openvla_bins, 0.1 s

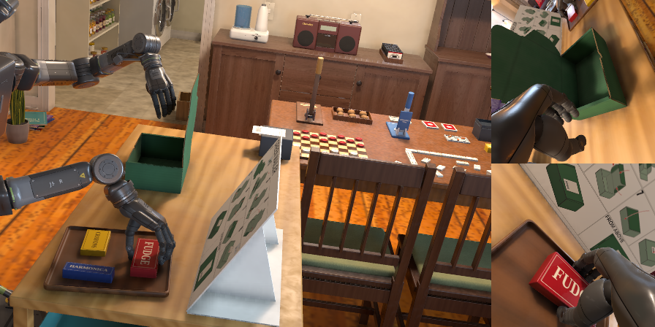R -225 210 1426, -11 98 17, 99 9 10, 54, tips 15 13 125, 21 82 126, 4 82 126, -13 81 122, -28 79 109. L -278 -167 2006, 11 89 45, -32 -39 86, 30, tips 15 -24 124, 21 -69 126, 4 -69 125, -12 -70 121, -27 -72 109. Base. Camera 779, 12 -92 -38

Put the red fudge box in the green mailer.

128 128 128 128 128 128 101 128 128 128 128 126 128 128 127 128 128 127 127 128 126 128 128 128 128 128 128 128 80 128 128 128 128 128 128 128 128 128 128 128 128 128 128 128 128 128 128
